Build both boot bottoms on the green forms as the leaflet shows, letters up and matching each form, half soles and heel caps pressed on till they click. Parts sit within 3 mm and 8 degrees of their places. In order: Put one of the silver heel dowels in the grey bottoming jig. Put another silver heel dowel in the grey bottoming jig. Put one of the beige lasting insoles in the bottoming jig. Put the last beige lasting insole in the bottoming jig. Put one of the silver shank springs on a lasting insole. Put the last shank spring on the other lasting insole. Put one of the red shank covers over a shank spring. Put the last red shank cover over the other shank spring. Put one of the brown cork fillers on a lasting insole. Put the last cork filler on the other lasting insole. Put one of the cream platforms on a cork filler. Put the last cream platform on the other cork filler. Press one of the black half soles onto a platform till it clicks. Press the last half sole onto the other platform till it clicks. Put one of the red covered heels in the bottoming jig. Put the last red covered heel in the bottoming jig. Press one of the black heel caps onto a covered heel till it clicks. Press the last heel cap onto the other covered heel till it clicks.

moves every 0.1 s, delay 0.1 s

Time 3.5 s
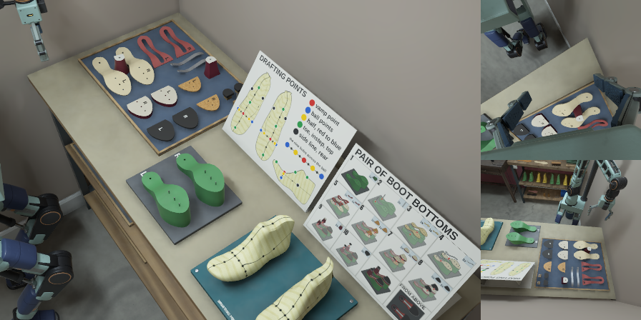C551 R343781594500600500464500593138e303698516

hold
R500498500
R500493500e500493500
R500486500e500485500
R500481500e500480500
R500476500e500479500
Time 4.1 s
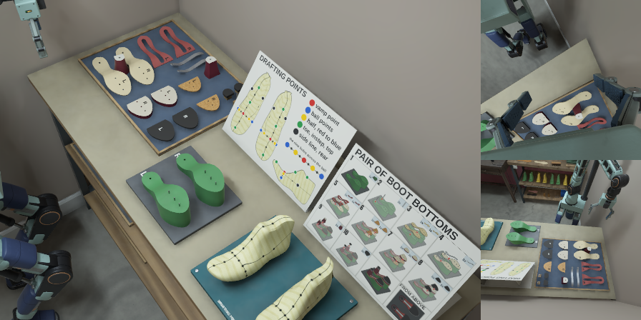C551 R343777594500600500464500593138e303695516

R500474500e500479500
R500476500e500479500
R500480500e500480500
R500480500e500480500
R500480500e500480500
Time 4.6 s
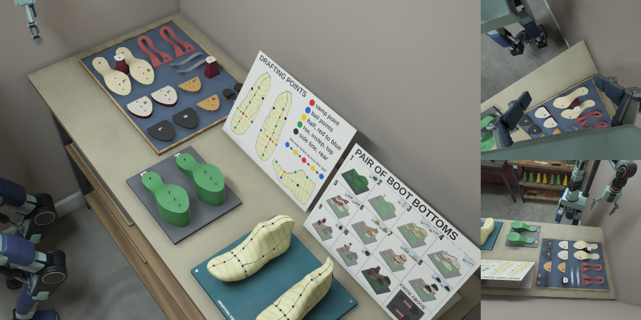C551 R343764594500600500464500593138e303683516

R500480500e500480500
R500481500e500480500
R500481500e500480500
R500480500e500480500
R500481500e500480500
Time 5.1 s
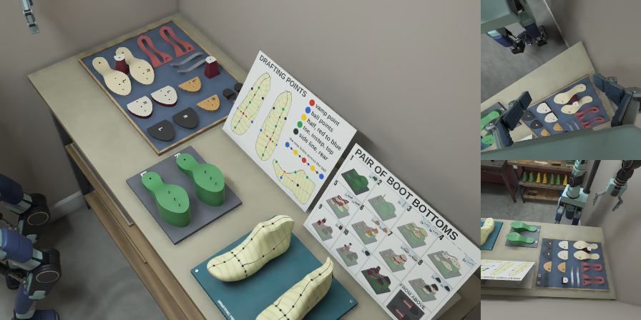C551 R342753594500600500464500593138e303673516

R500482500e500480500
R500485500e500480501
R500491500e500485501
hold
R500500500
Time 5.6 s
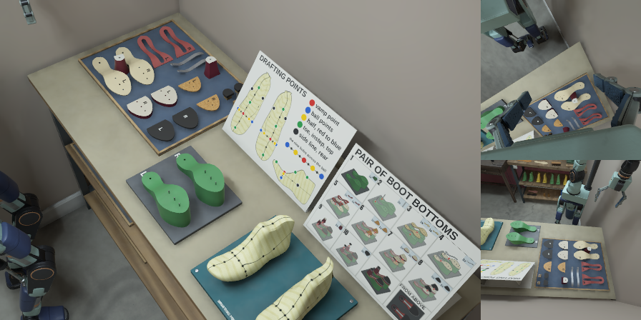C551 R343746594500600500464500593138e303662516

hold
hold
hold
R504494498
R510489495500500499500
R520488491500501498500
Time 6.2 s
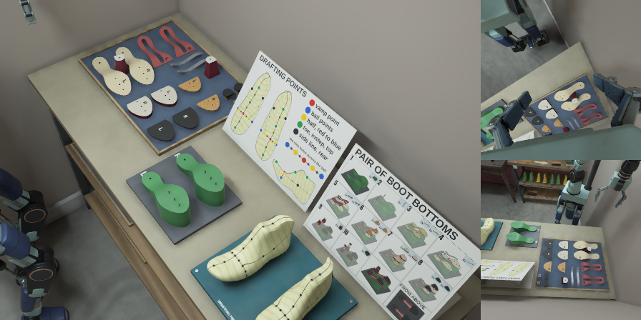C551 R343745593500600500464500593138e303662516

R528490488500502497500
R538493484501502497500
R544496480501502496500
R546499479501502496500
R545502480500503496500
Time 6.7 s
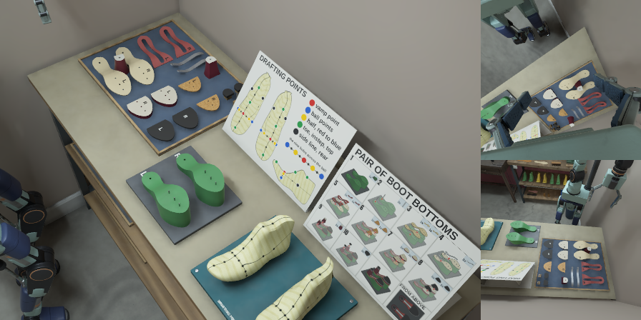C551 R360740586506600501466501594138e305662514

R540505483500502496500
R532508486500501496500
R523511489500501497500
R515512493500501498500
R507508497
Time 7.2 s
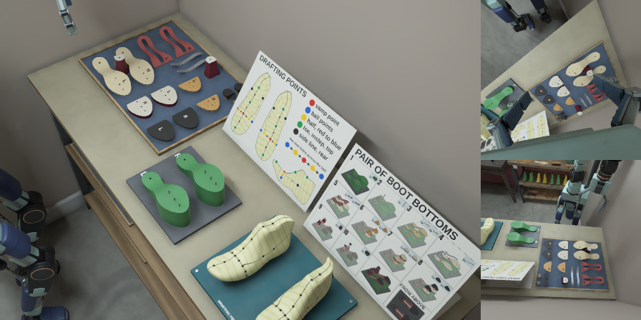C551 R379744577511599501469502595138e308663516

hold
hold
R500500500
B500500501
B504497510
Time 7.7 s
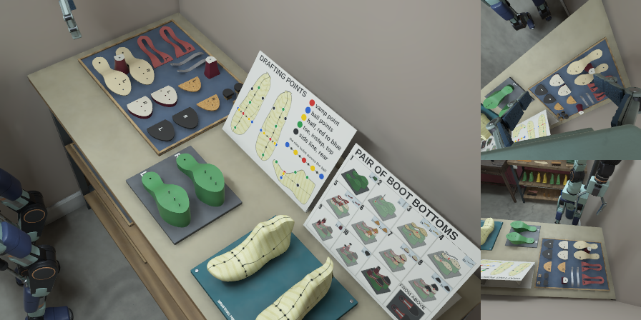C551 R381746577512599501470503595138e309663516

B510491526
R501500500 B516486544
B521482557
B523481563
B523481561
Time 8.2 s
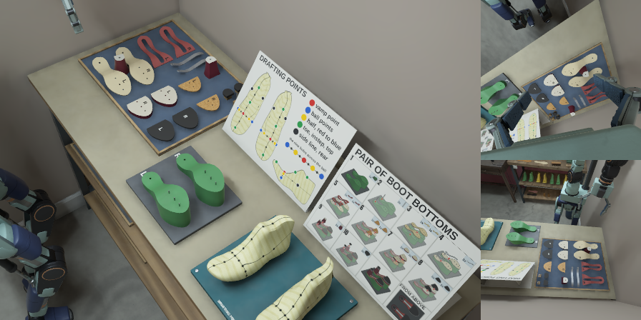C551 R379746584512599503459503591138e314663516

B519484552
B514488538
B507493521
hold
hold
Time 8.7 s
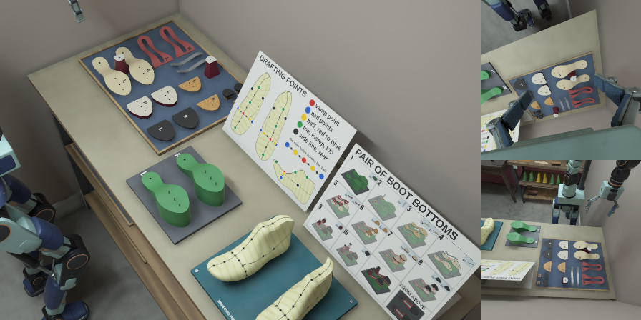C551 R375746595511599504444503583138e322663516

hold
hold
R501500500
R506497499
R514495498500501499500
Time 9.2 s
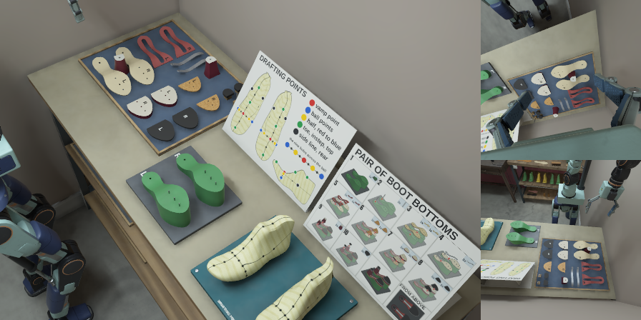C551 R375746594511599505444503583138e322663516

R523496497501501498500
R531499496502501497500
R540502494502502497500
R546504493502502497460
R550506494502502496460
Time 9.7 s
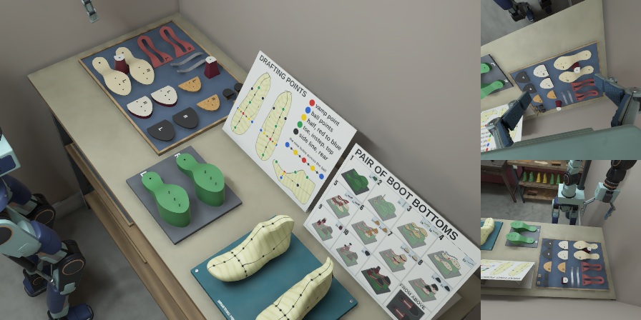C551 R388745592515599506446503584138e325664519

R552508493502503495460
R552510493502503495460
R552511492503502496460
R552512492503502496460
R552512493503503495460
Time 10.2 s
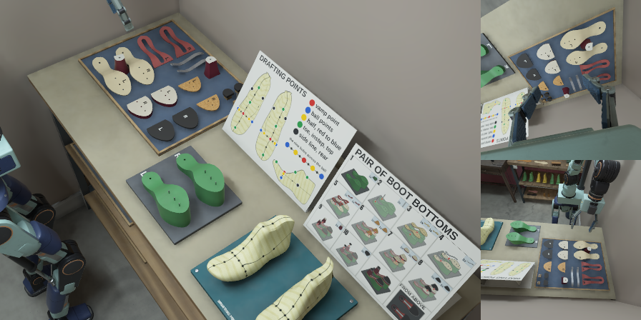C551 R416749589521597509450503586092e334667527

R551514493503503495460
R550515493502502495460
R550516493502502495468
R550518494503502495500
R549520494503502496500
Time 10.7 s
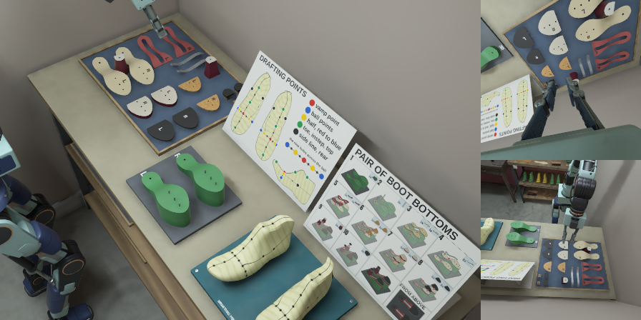C551 R444757585529595511454503589019e348675534

R548521493503502496500
R548522494503502495500
R546524494503502495500
R545527494503502496500
R544529495503502496500
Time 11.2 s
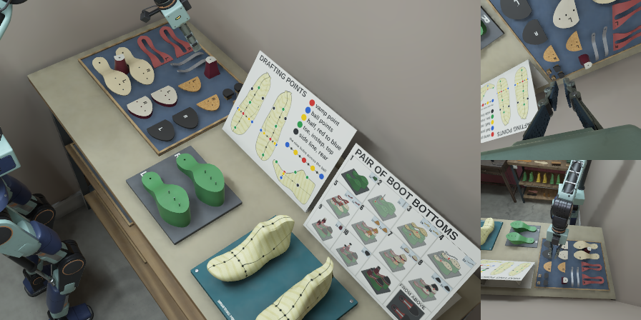C551 R470769581536592515458502591016e365687537

R542532495503502496500
R540535496503502496500
R535538496502502497500
R530539497502501497500
R523538498502501497500
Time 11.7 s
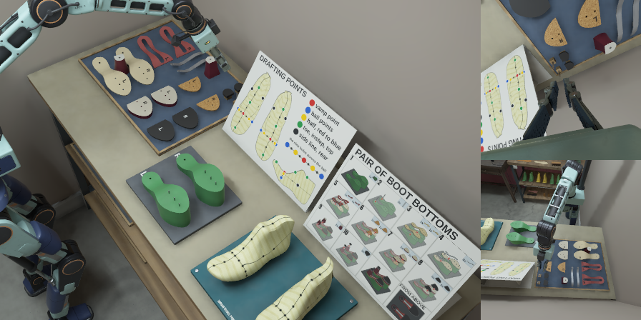C551 R492787578541590517461501592016e382705538

R516535499
R509530501
R505525500
R502518500
R501513500
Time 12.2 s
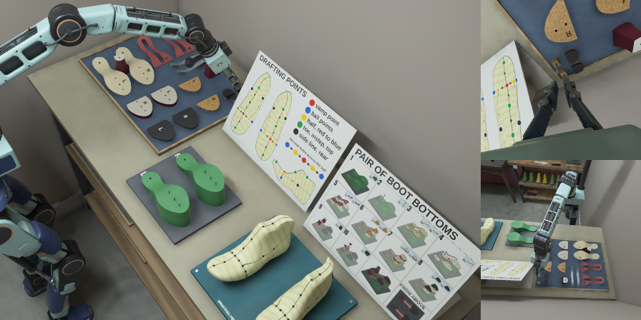C551 R500804577543588518462500592016e390718537

hold
R500502500
hold
hold
R500500501
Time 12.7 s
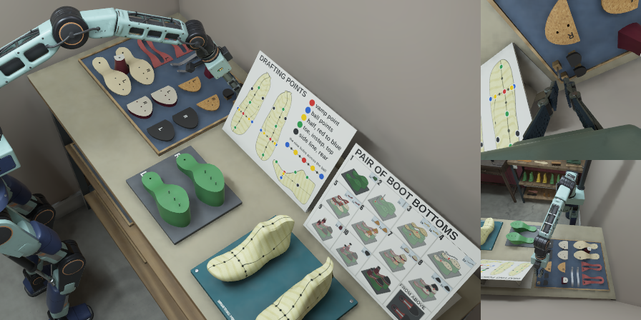C551 R501808577543588518462500592016e390720537

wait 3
R498504499
R497509498
R498511498
R500511498
R500512499
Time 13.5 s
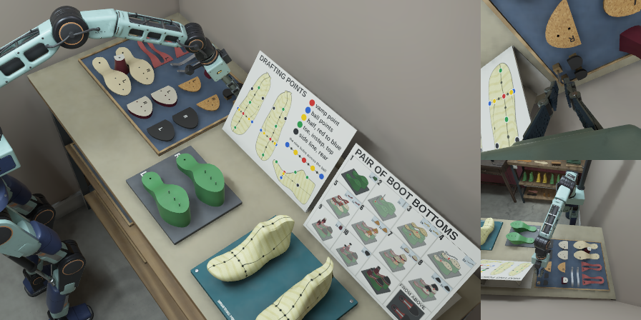C551 R500811576543588518462500592016e390720537

R500511500
R500509500
R500506500
hold
hold
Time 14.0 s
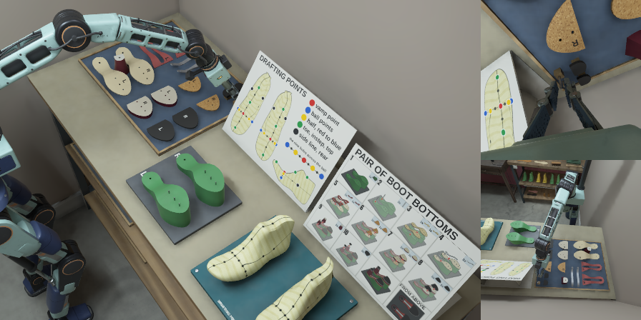C551 R500816576543588518462500592016e391723538

R500500500500500499484
hold
R500500500500500500500
hold
hold
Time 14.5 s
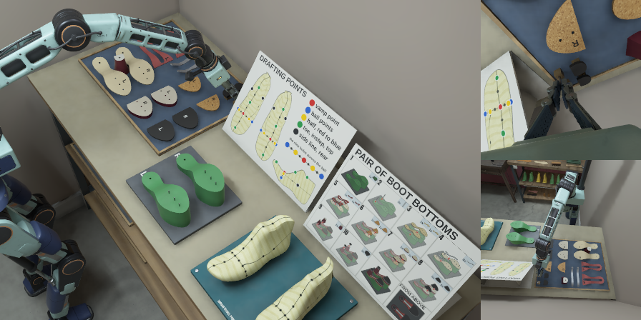C551 R500816576544588518462500592005e391722538

hold
hold
hold
R500492500
R500482500
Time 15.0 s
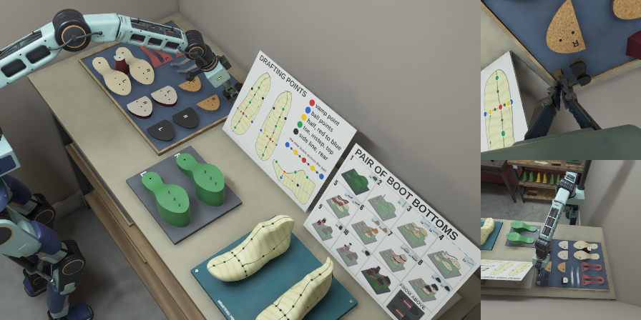C551 R500816576544588518462500592004e391722538

R499472499
R498466497
R493460492500499501500
R489455485500498501500
R483455477500496501500e481459486
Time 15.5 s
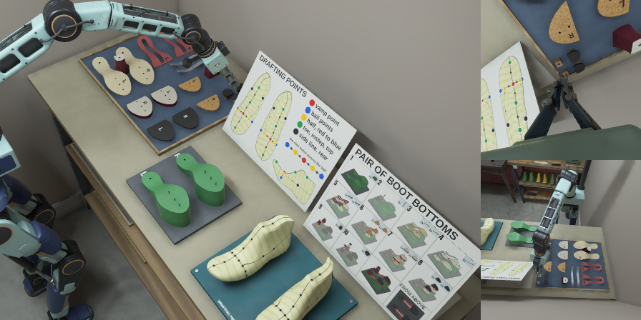C551 R498798574544588519461500592004e388713536

R478460471500495501500e478456481
R474466466500495501500
R471471462499495501500
R470477459499494501500
R469482458500494501500
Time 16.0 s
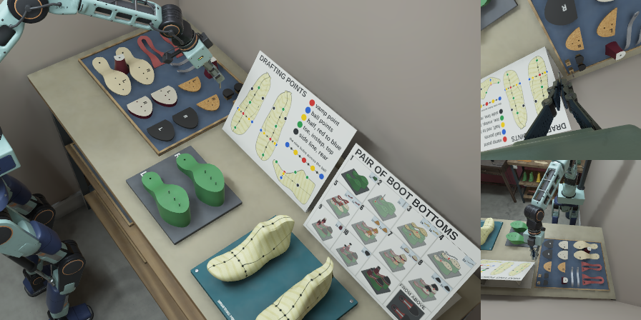C551 R485779556542588522453500588004e376689524

R468487456500493501500
R467491456500493502500
R467495456500494502500
R467499456500494501500
R466503455500493501500
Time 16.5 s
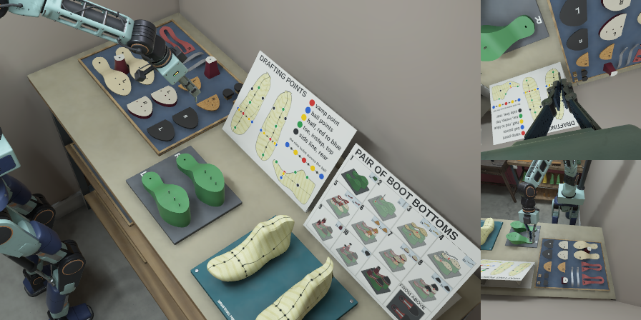C551 R467774533538588527443499582004e363675507

R467506455500493501500
R468510456500493500500
R468515457500493500500
R469520459500494501500
R471524460500495501500
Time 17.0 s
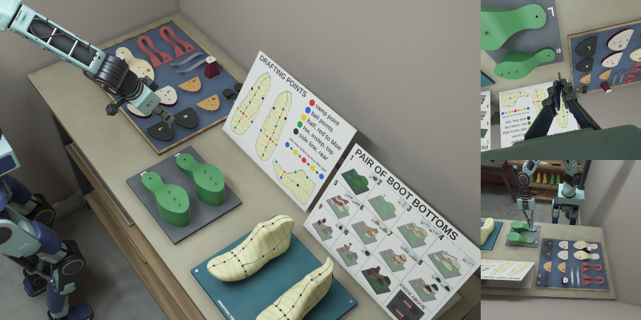C551 R450779509535588532433500574004e352669495

R473530463500495500500
R476535468500495500500
R482537475499496500500
R488536483499498500500
R492532490
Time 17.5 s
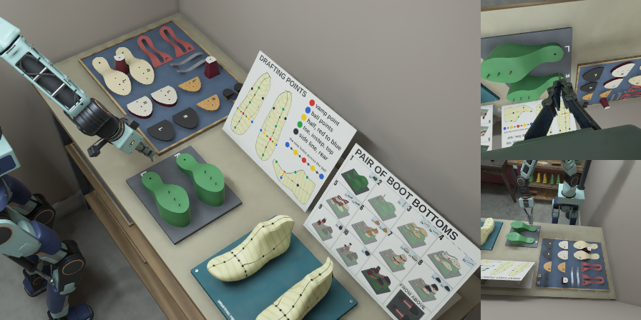C551 R437796492532588535427499568004e354671484

R496526494500499500500
R498519497
R499513499
R499507500
hold
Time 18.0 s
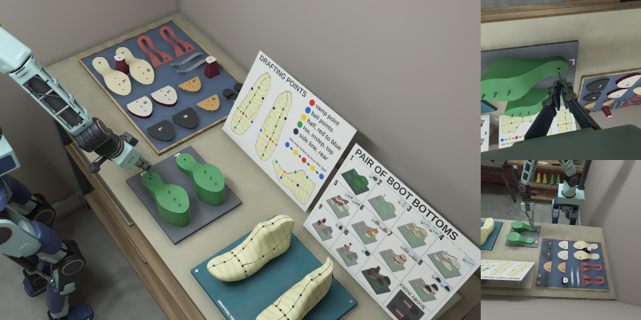C551 R435808490532588536426499568004e361676478

hold
hold
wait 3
R499503500
R498507500499500500500
R498507500
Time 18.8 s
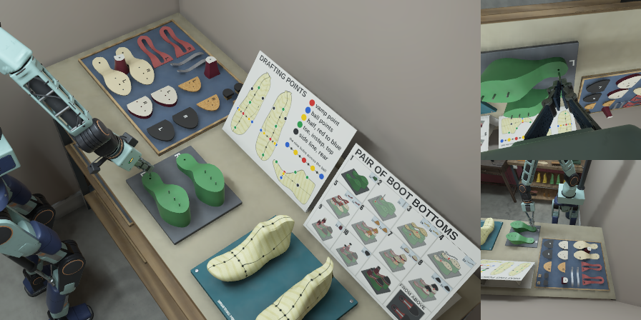C551 R435809490532588535426499568004e361676478

R499505500
R500505500
R500506500
R500507500
R500508500
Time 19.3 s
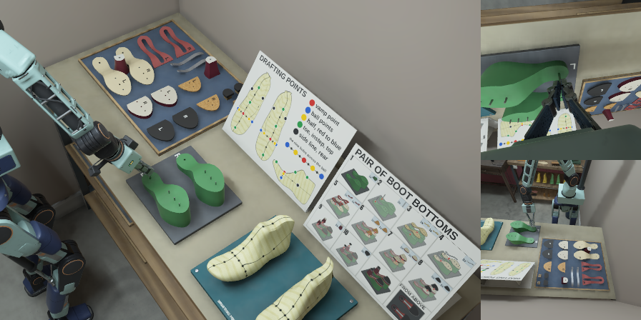C551 R435812490532588535426500568004e363678477

R500508500
R500507500
R500504500
hold
R500501500
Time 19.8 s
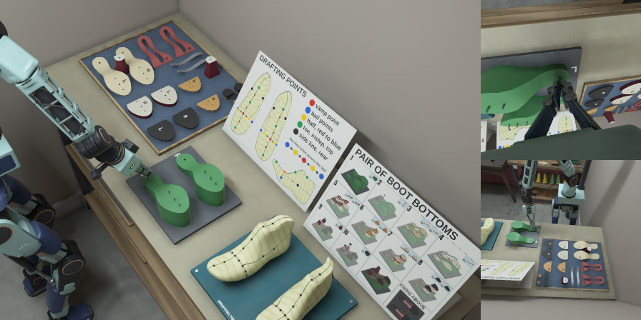C551 R435815490532588535426500568004e365680475

hold
hold
R500500500500500500514
hold
hold
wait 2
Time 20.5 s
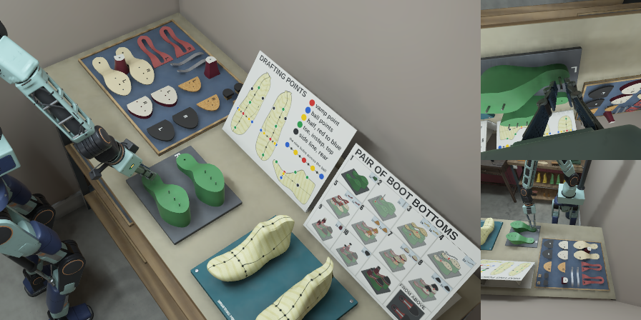C551 R435815490532588535426500568020e365680474

R500491500
R501483501
R502479509500501500500
R505479519500503500500
R510481533500505500500
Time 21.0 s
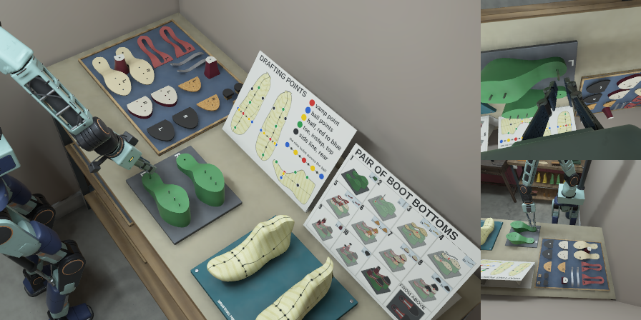C551 R436808492532588534427500569020e362676478

R514485544500506500500
R517490549500507499500
R519491551500508499513
R521493550500509499500
R523494550500509499500
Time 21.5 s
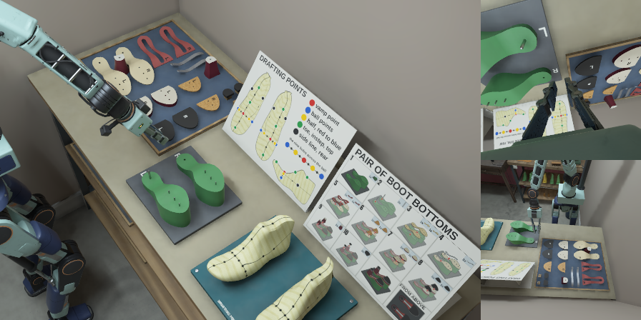C551 R444801517537588530437501578027e360673492

R525496548500508499500
R527496549501509499491
R529497547501509499500
R531498546500509498500e507516549
R533499544500510498500e507520551
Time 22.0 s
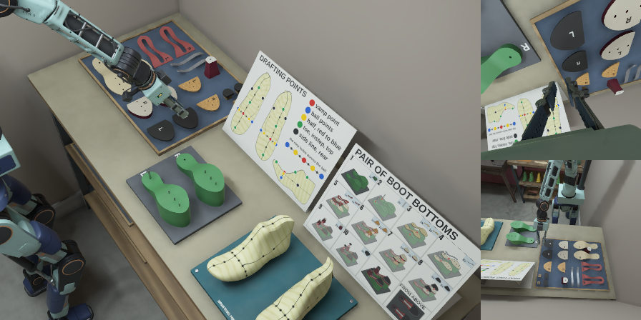C551 R459799542543587523450501587024e365677513

R535500543501510498500e507524549
R537501540501509497500e509528546
R540502539501509497500e510533544
R542503537502510497500e512539541
R543505533502510497500
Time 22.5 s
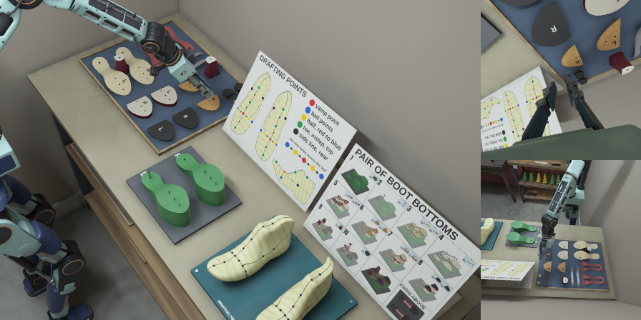C551 R479799565549585516466502594024e369691539

R544506530502510497500
R545508527502509496500
R542510523502508496500
R536511516502507497500
R529511511501505498500
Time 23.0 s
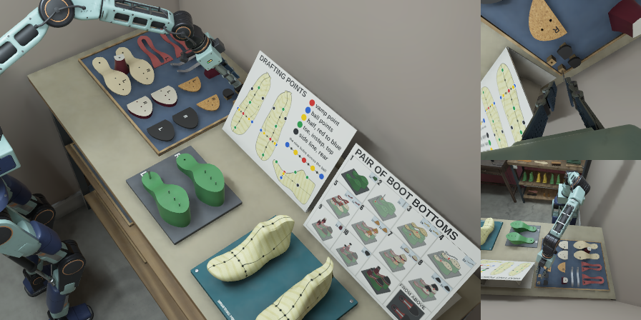C551 R501803581555583510482500598024e379718554

R523512507501504498500
R514512504
R508510501
R503505500501500499500
hold
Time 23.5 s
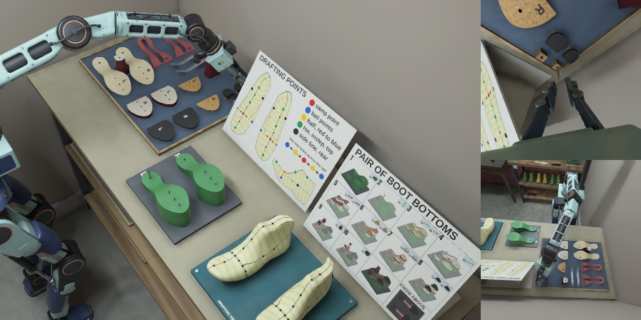C551 R509808585557582508487500599024e387736551

hold
hold
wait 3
R501504499499500499500
R501508498499501499500
R500511499
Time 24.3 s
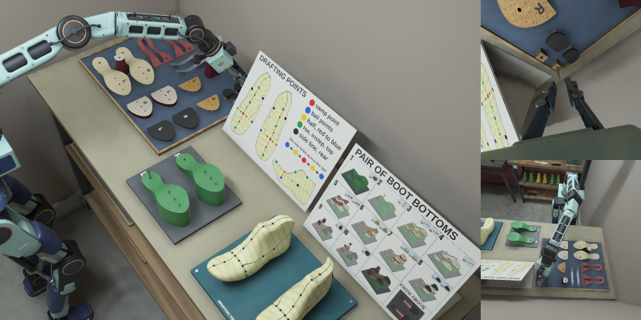C551 R509809584558581508487500599024e387736552

R500510499
R500510500
R500509500
R500508500
R500506500
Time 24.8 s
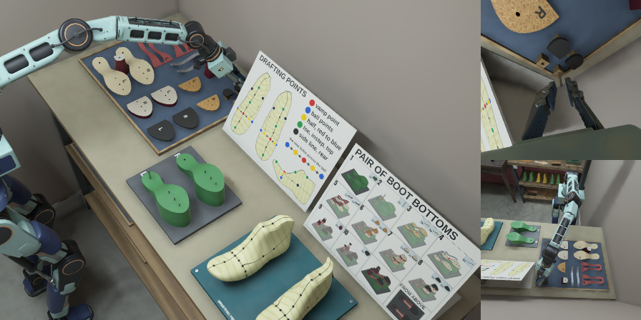C551 R509815584558581507488500599024e387739552

hold
hold
R500500500500500500476
hold
hold
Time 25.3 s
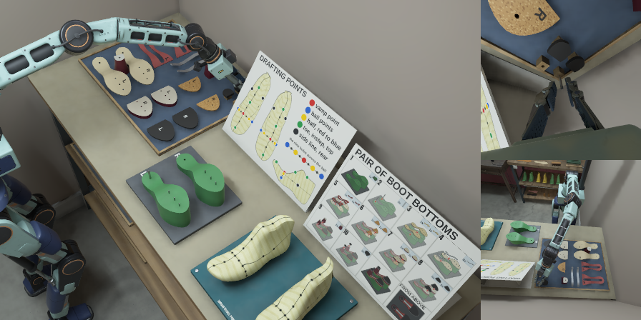C551 R509816584558581507488500599024e387740552

hold
hold
hold
hold
hold
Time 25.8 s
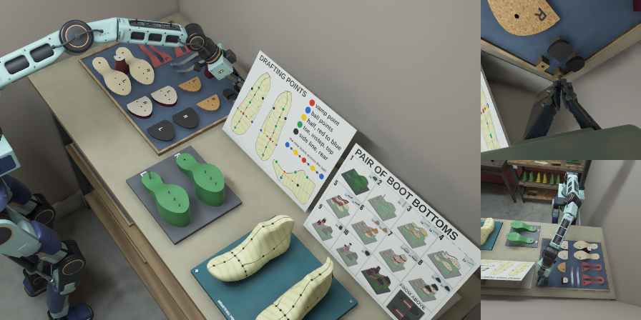C551 R509816584558581507488500599004e387740552

R500492500
R499484499
R495476497499498500500
R489474493499496501500
R478475485499492502500
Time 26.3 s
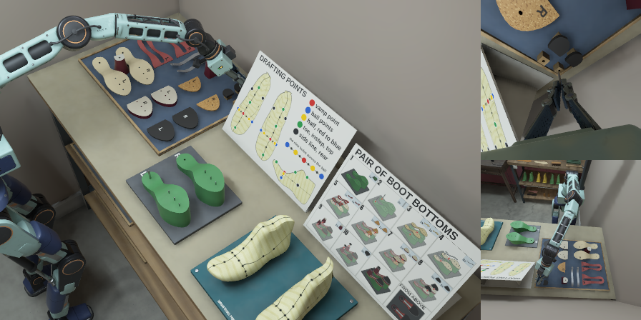C551 R509810583559581507486501599004e386735552

R468479477499489503500
R462484470499487503500e483438479
R460489466499485504500e487443467
R462494463499484504500e493451457
R465495461500485503500e496459450
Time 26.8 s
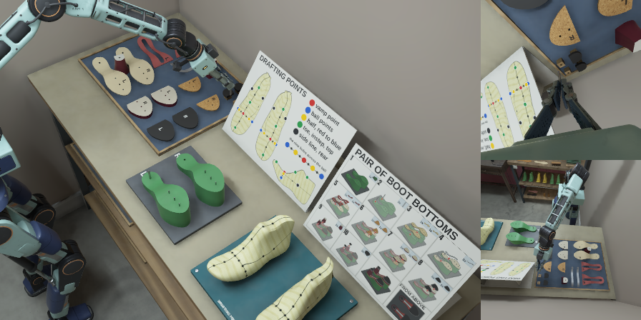C551 R492800570553583518466502594004e377703544

R468497458500485503500e498466445
R470498456500485502500e499474444
R473499454501485501500e498480445
R475501453501485501500
R477502451502485501500
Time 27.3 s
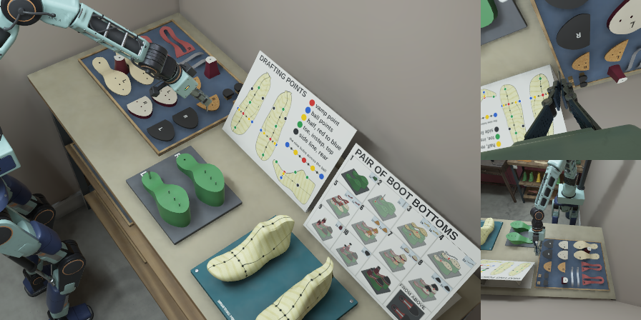C551 R475799548544584531441501581004e375686515

R479504450502486500500
R483506451502487499500
R485508453502488499500
R487510458502490499500
R490510464501491499500
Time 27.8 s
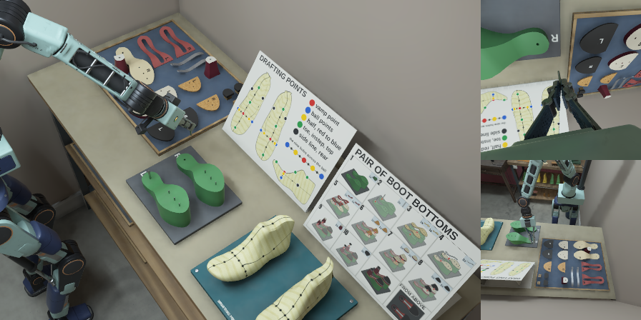C551 R464801522536583544423500564004e374683491

R492511472501493499500
R495512479501495500500
R498511487
R499509494499499500500
hold
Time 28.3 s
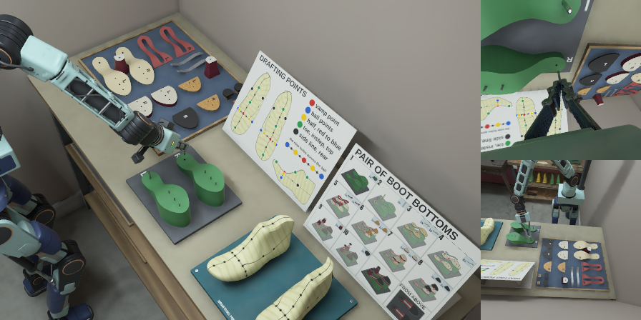C551 R460807508531581550416499554004e376687480

hold
R500500500
hold
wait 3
R500503500
R500507500
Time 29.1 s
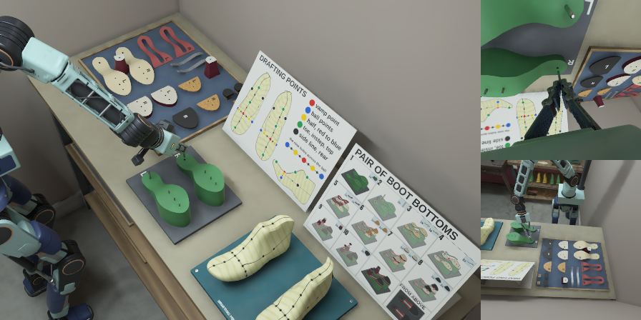C551 R460808508531582549416500554004e376688479

R501508500501500500500
R500506500
R500505500
R500505500
R500506500
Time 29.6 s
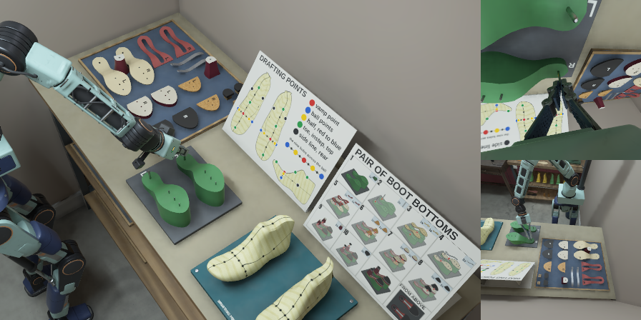C551 R460811508531581550416499554004e378690478

R500508500
R500508500
R500508500
hold
hold
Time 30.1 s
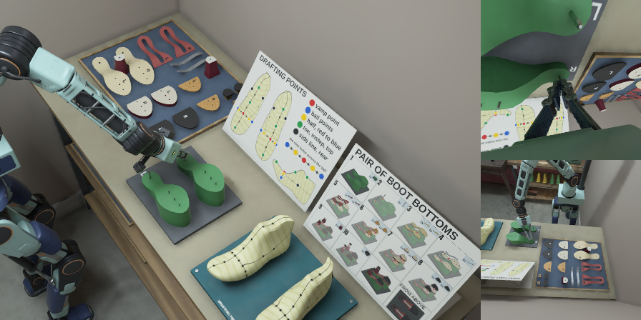C551 R460815508531581550416499554004e380692477

R500501500
hold
hold
R500500500500500500514
hold
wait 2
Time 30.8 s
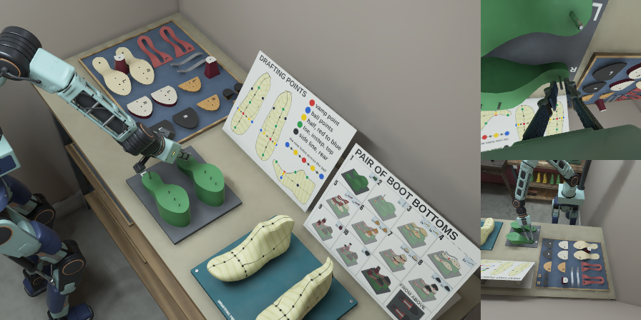C551 R460815508531581550416499554020e380692477

hold
hold
hold
R500492500
R499483501
